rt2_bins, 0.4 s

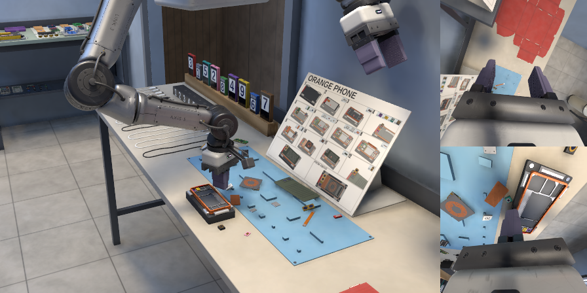R 244 -188 59, 0 0 -100, 21 -98 0, 0. L 624 -116 442, 56 0 -83, -1 -100 -1, 63. Base. Camera 1060 -900 645, -69 60 -41, 66 75 0

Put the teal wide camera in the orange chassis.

0 141 135 118 127 127 53 255 128 128 128 128 128 128 84 128 128 128
